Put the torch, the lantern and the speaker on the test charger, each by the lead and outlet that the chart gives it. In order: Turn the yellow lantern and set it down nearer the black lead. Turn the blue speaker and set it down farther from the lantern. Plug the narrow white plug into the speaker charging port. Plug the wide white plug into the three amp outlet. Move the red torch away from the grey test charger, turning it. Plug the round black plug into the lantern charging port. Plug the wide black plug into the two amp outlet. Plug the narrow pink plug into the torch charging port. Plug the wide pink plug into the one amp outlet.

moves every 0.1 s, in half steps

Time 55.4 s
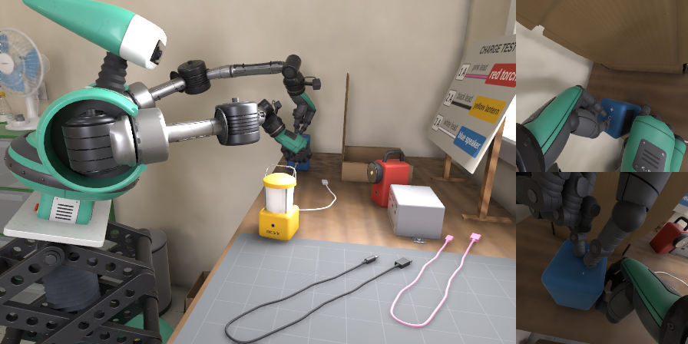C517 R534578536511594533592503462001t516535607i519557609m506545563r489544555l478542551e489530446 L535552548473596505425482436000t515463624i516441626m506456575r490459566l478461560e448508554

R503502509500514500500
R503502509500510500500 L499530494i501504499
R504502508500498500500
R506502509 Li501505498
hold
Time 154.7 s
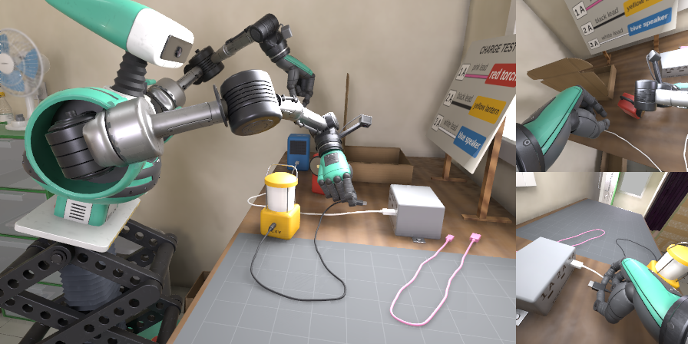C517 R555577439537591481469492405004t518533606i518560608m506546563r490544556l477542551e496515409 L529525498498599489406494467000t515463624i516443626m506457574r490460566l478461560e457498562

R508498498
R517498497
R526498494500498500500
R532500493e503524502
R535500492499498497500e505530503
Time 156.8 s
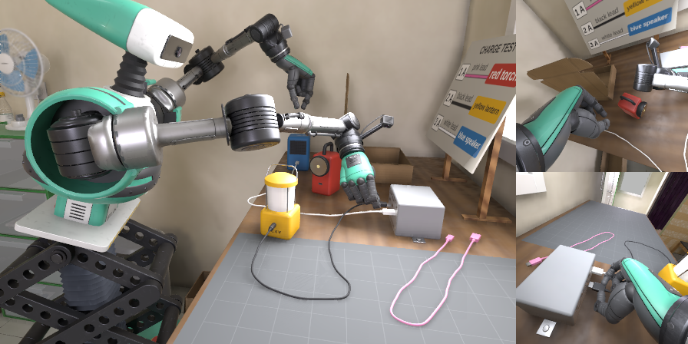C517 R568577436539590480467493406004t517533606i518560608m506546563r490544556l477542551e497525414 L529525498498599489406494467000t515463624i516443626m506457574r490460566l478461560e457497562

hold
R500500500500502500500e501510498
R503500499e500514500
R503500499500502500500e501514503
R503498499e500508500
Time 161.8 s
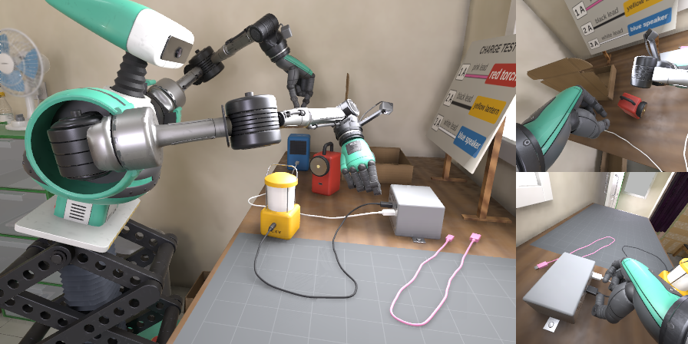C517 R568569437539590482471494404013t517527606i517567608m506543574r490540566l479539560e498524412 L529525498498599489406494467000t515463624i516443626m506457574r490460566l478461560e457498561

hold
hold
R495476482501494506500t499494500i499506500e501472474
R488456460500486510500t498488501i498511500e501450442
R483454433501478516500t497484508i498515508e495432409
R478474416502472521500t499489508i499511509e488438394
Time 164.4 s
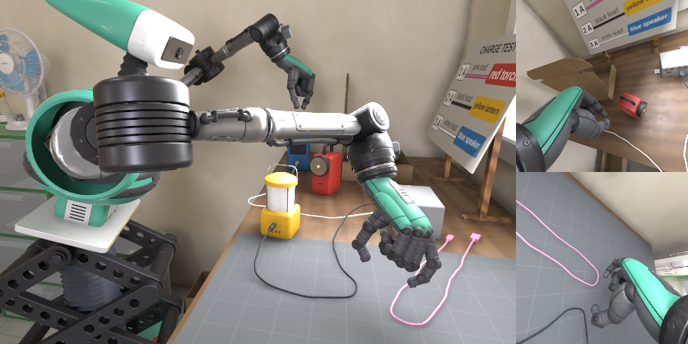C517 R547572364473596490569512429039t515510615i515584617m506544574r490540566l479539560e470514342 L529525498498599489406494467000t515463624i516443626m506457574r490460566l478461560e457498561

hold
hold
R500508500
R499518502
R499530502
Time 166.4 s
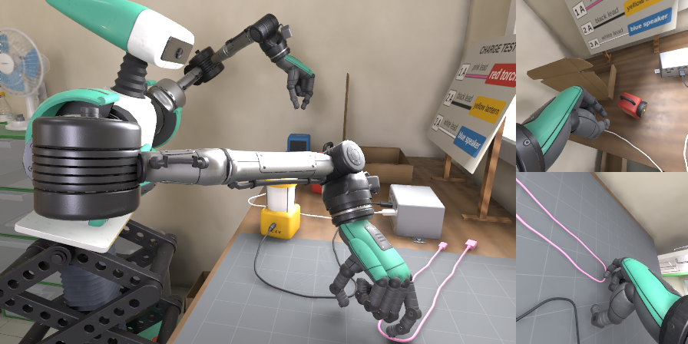C517 R536584352475596489570510429039t515510615i515584616m506544574r490540566l479539560e459522333 L529525498498599488406494467000t515463624i516443626m506457574r490460566l478461560e457498562

R453506448
R453506448i499503501
R454506451
R457506456i499502502
R465506463i500502502
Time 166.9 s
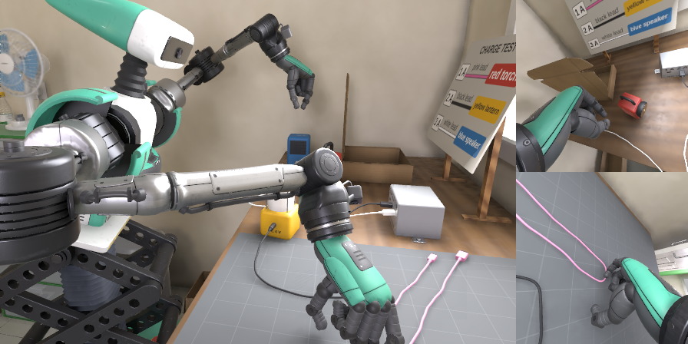C517 R526584341476596489570510429039t515510615i514585616m506544574r490540566l479539560e444528327 L529525498498599488406494467000t515463624i516443626m506457574r490460566l478461560e457498562

R473504472
R484500484i500501501
R496490495i500501501
R503468502
R507450507i500499499
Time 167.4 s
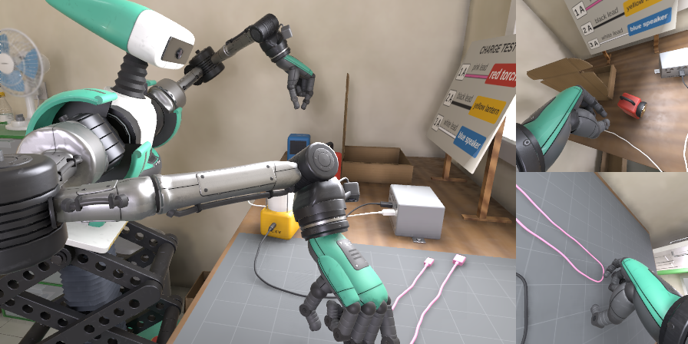C517 R524582339474596490569511429040t515510615i515586618m506544574r490540566l479539560e441530326 L529525498498599489406494467000t515463624i516443626m506457574r490460566l478461560e457498561

R504460508
R502482504i500499499
hold
hold
hold
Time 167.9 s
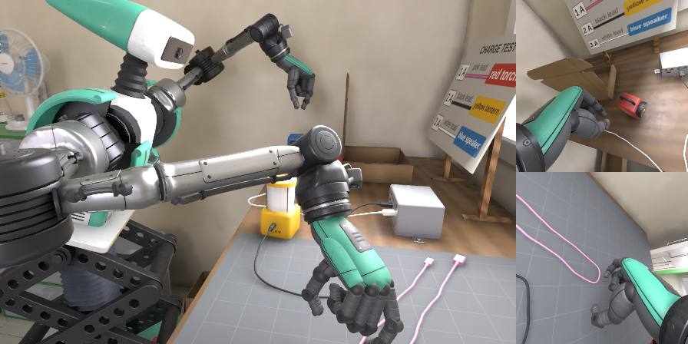C517 R524576340474596490569511429039t515510615i515585617m506544574r490540566l479539560e442529326 L529525498498599489406494467000t515463624i516443626m506457574r490460566l478461560e457498561

R511474512502500497500t501506492i501494492
R525454527507500490500t502511491i502489491
R549460549514500483500t502511493i502489493
R567488565519498476500t501509498i501490498
R576510577521498473500t500503500i500495500
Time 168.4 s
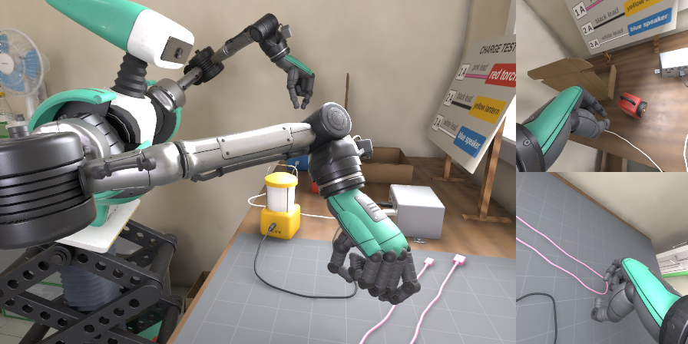C517 R535571351486599499571509430019t517523607i517570608m506544574r490540566l479539560e448525328 L529525498498599489406494467000t515463624i516443626m506457574r490460566l478461560e457498561

R579516579522498472500i500496500
R578514581522500472500e546482517
R576506579523500470500t500502500i500498500e544482521
R576492579523500470500t501504500
R578486578525498471500t500501499i500498499
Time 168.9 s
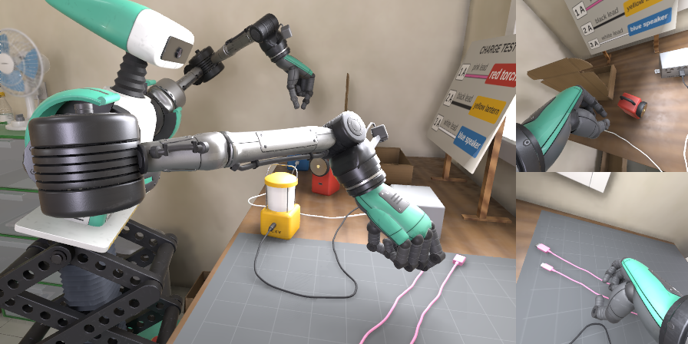C517 R555572371510598518573505432015t517525607i517567608m506544574r490540566l479539560e459521333 L529525498498599489406494467000t515463624i516443626m506457574r490460566l478461560e457498561

R578482581525498471500t500506497i501493497m500500498r500501498l500500498
R576488577524498473500t500500499i500499500m500500501r500501500l500500499
R564504566519498476500t501504499i501497499m500500499r500500499l500500499
R548524550515500481500t500499501i499504501m500500501r500500501l500500501
R527532528509500487500m500500501
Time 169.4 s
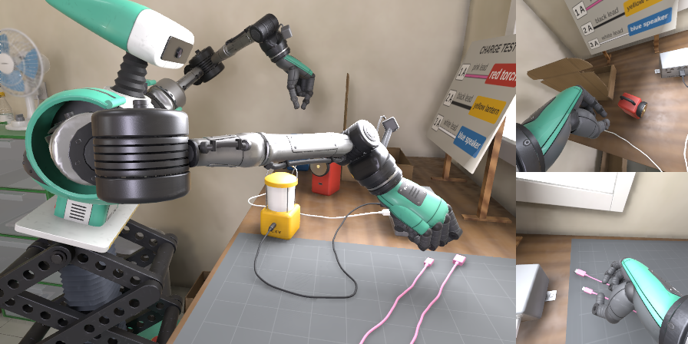C517 R572573388527590534575503434011t517528606i518565607m506543573r490540566l479539559e470521340 L529525498498599489406494467000t515463624i516443626m506457574r490460566l478461560e457498561

R512530511505500493500i499503501
R502518501
hold
hold
hold
R504508501
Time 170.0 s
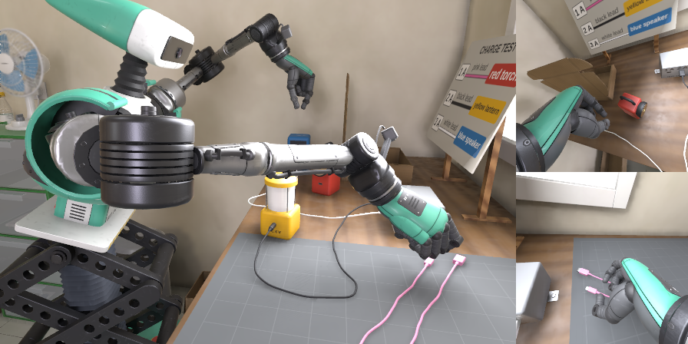C517 R573576389529589535575502434013t517527606i517567608m506543574r490541566l478539559e471522340 L529525498498599489406494467000t515463624i516443626m506457574r490460566l478461560e457498561

R509516504e512494511
R517526507e517498514
R519530508
R515540506
R512536504
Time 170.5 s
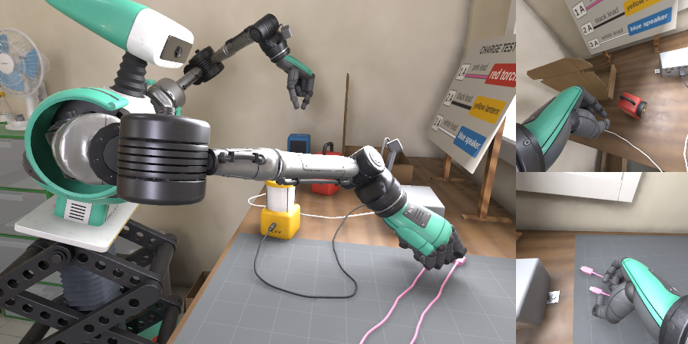C517 R576583391528589535575502434013t517527606i517567608m506543574r490541566l478539559e474523343 L529525498498599489406494467000t515463624i516443626m506457574r490460566l478461560e457498562

R504530501
R499522502
R499514502
R500510500
hold
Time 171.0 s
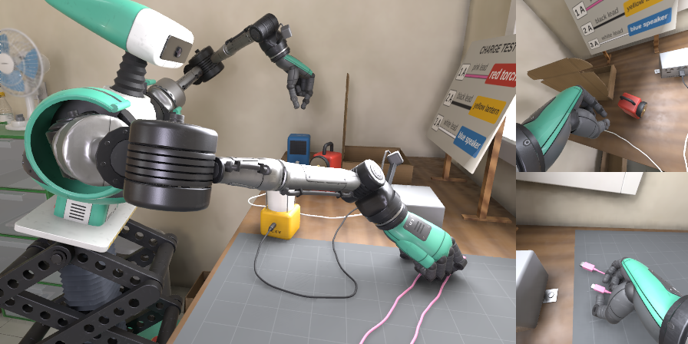C517 R577587391529589535575502434013t517527606i517566607m506543574r490541566l478539559e476525344 L529525498498599489406494467000t515463624i516443626m506457574r490460566l478461560e457498562

Ri500500501
hold
Rt501500501
hold
hold
Ri499501501
R499504502t500505500i500496501
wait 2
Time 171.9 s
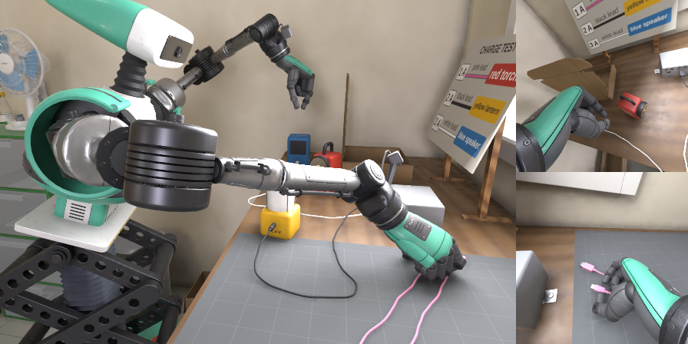C517 R577587390529589535575502434007t518531607i518564608m506543574r490541566l478539559e476525344 L529525498498599489406494467000t515463624i516443626m506457574r490460566l478461560e457498562

Rt500502500i501495500
Ri501495500
Rt500502500i501495500
Rt499502500i500495500
Rt500503500i500495500
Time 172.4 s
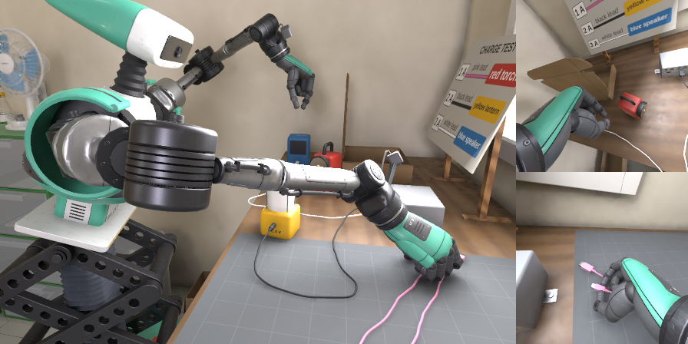C517 R577587391529589535575502434002t518534607i519559608m506543574r490541566l478539559e476525344 L529525498498599489406494467000t515463624i516443626m506457574r490460566l478461560e457498562

Rt500499500i500499500
Rt500502498i500497498m500500498r500500499l500500499
Rt500504498i501496498m500500497r500500497l501500497
Rm500500497
R497506501m500500497r500500497l501501497
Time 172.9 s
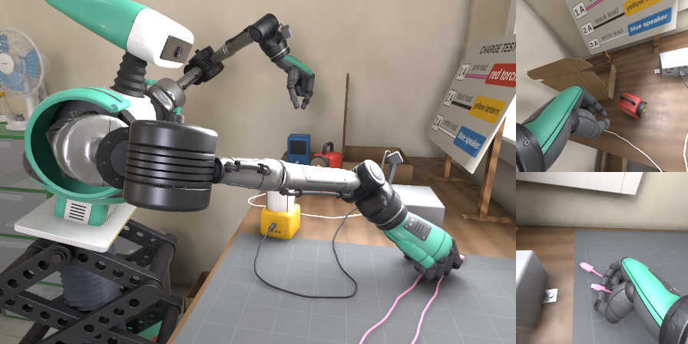C517 R577587391529589535575502434001t518534606i519558608m506543571r490540563l479539557e476525344 L529525498498599489406494467000t515463624i516443626m506457574r490460566l478461560e457498562

R499508502m500500497r500500497
R500510500i500496498m500500497r500500497l500500498
Rm500500497r500500497l500500498
hold
Rm500500497r500501498l500501498
R497510501
Rt500505498i501495498m500501498l500501499
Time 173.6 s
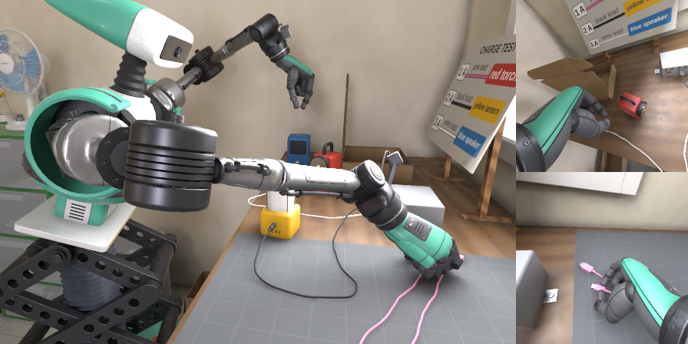C517 R577587391529589535575501434001t518534606i518557607m506544565r490541559l479541553e476525344 L529525498498599489406494467000t515463624i516443626m506457574r490460566l478461560e457498562

Rt501508496i502492496r500501499
Rt501510495i502489495
Rm500501499r499501498l500501499
hold
Rt501511495m500500499
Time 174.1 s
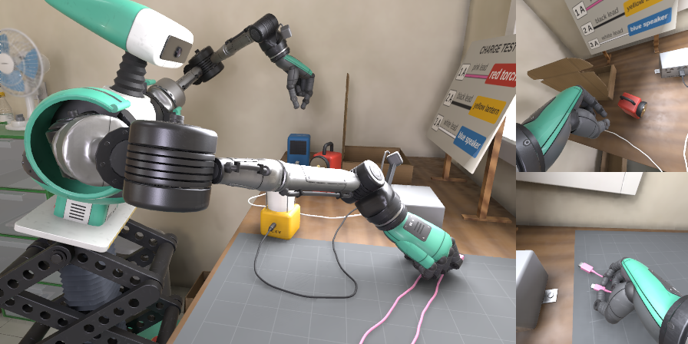C517 R577587391529589535575501434002t518534606i519557607m506545563r490542556l478542551e476525344 L529525498498599489406494467000t515463624i516443626m506457574r490460566l478461560e457498562

hold
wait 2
R497502501
R497494501
R500488500
R500480500t501510495r500501499
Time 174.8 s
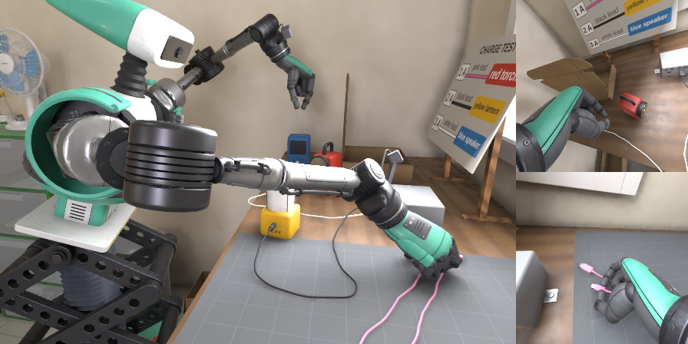C517 R577587391529589535575502434001t518535606i519557608m506545563r490542556l478542551e475525344 L529525498498599489406494467000t515463624i516443626m506457574r490460566l478461560e457498562

R500476500t500506497i501493497m500500499l500500499
R497476501i501494497
R500476500t500505498
R500474500
R500482500
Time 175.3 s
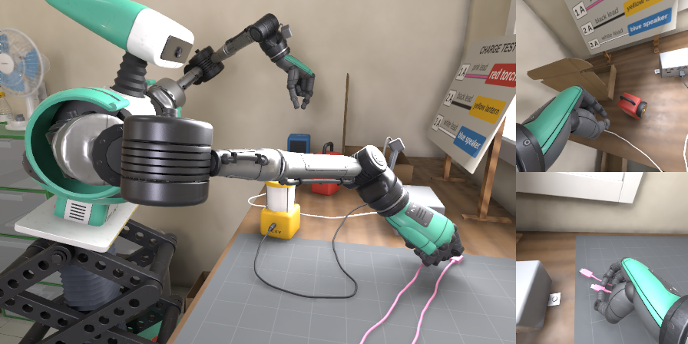C517 R577581391529589535575502434002t518534606i518557608m506545562r490543556l478542550e475523343 L529525498498599489406494467000t515463624i516443626m506457574r490460566l478461560e457498562

hold
hold
hold
hold
hold
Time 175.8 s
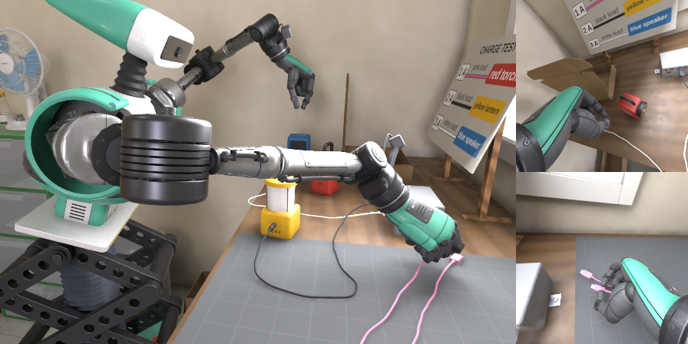C517 R577580391529589535575502434001t517534607i518557608m506545562r490543556l478542550e475523343 L529525498498599489406494467000t515463624i516443626m506457574r490460566l478461560e457498562

hold
hold
hold
hold
hold
R487476508499500502500 L503498499503500499500
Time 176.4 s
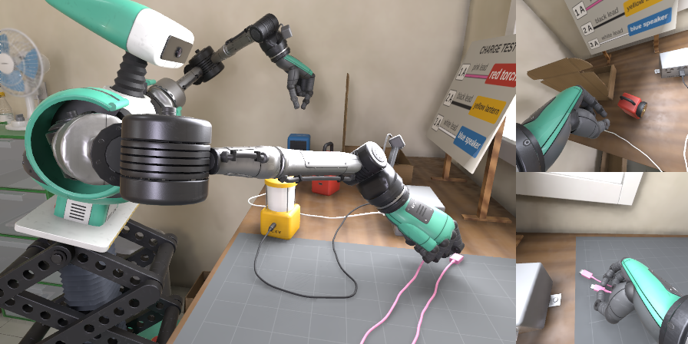C517 R577580391529589535575502434001t517534607i518557608m506545562r490543556l478542550e475523343 L529525498498599489406494467000t515463624i516443626m506457574r490460566l478461560e457498562

R471454521499498504500t501509496i502492496m500500501r500500501l501500501 L508496498504500501500
R448444540497494508500t502513493i503488493e486474493 L515492496506500502500
R434454554496492512500t502517490i503485490e491470499 L519488494507500500500
R426462568495490514500t502519488i504483488 L520484492508498498500
R426472575494488513500t503521486i505481486r500500499 L518478491508498498500
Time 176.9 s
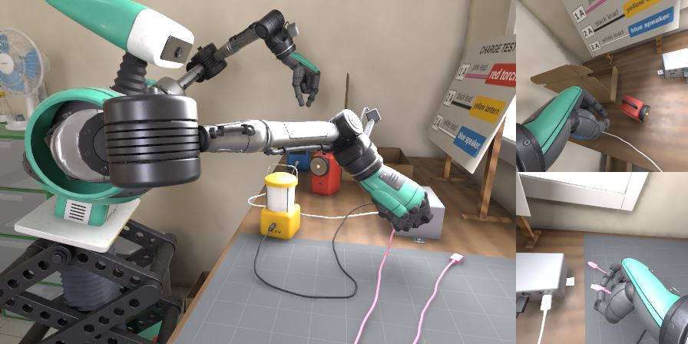C517 R564569401521592534578506437001t517535607i518557608m506545563r490543557l478542551e472517342 L533523497497600494406495466000t515463624i516443626m506457574r490460566l478461560e460495557

R432478582494488513500t503523484i505479484 L516474487510498500500
R437482588494490513500t504525482i506477482 L511468484510500500500
R446486596493490510500 L505462482508500498500
R452490601493490507500e540472552 L502458480508500498500
R460494604494490505500t503524483i505478483m500500499l500500499e544472562 L496456478508500498500
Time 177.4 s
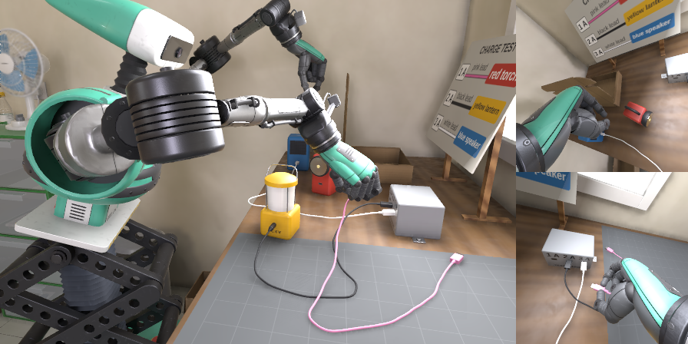C517 R549565423511595530582509444001t518535607i518557609m506545563r490543556l478542551e478512350 L535515494498600502406498465000t515463624i516443626m506457574r490460566l478461560e464490550

R467498604493492503500e544472567 L494456474508500498500
R471502606494494501500t503525481i506477481e545478575 L494460474507500497500
R471502606498496496500t502524483i505478483 L499470473508498498500
R462508600503500492500t502520487i504481487m500501499r500501499 L510494478510498500500
R454514592506506487500t501516490i503485490 L524520480513498502500
